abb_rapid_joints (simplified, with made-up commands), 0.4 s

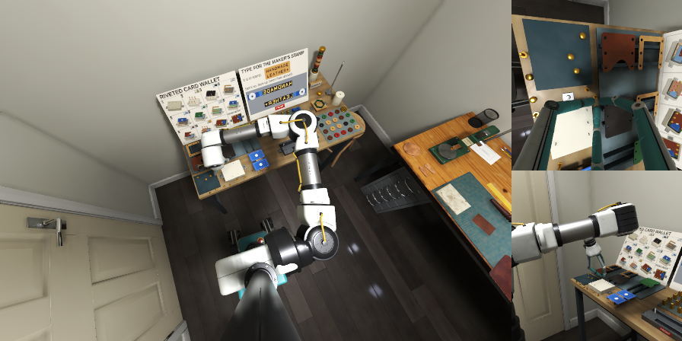R joints 104 19 -103 101 -102 75 -68, 539 57 49, 32 3 -95, 84 -46 27, 8, tips 0 -11 200, 9 5 200, -9 5 200. Torso joints 288. Camera 107 -21 967, 34 -11 -93, -30 -95 0
MoveAbsJ [104.4,18.8,-102.5,101.3,-102.1,75.0,-67.5], v10, fine, tool0;
g_MoveTo 8.1;
Set_thumb [0.0,-10.7,199.5];
Set_index [9.1,5.4,199.7];
Set_middle [-8.7,5.2,199.5];
Set_torso [288.2];

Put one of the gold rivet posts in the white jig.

MoveAbsJ [102.7,18.4,-103.5,99.9,-103.8,73.6,-67.9], v50, fine, tool0;
g_MoveTo 8.9;
Set_thumb [0.0,-10.9,199.6];
Set_index [9.4,5.7,199.8];
Set_middle [-8.8,5.2,199.1];
